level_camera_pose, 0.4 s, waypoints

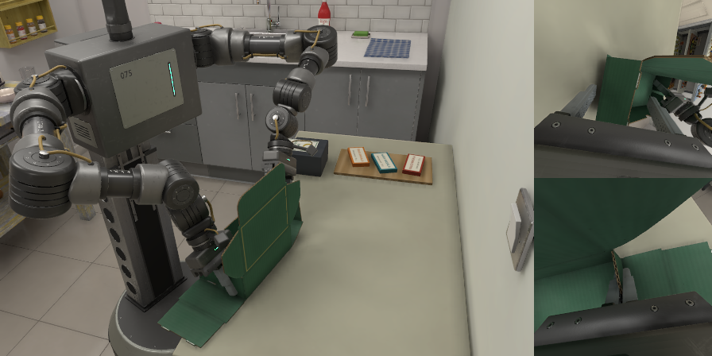R -111 713 673, 41 87 -28, -56 0 -83, 2. L -4 640 902, -9 74 -66, -44 -63 -64, 90. Base. Camera 734, -3 53 85, 100 5 0
R472678418541587472444500417002 L499660475491574434456437436090 B500500500

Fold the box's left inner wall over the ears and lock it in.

R473680418543585470443500418000 L501664478477557421467419452090
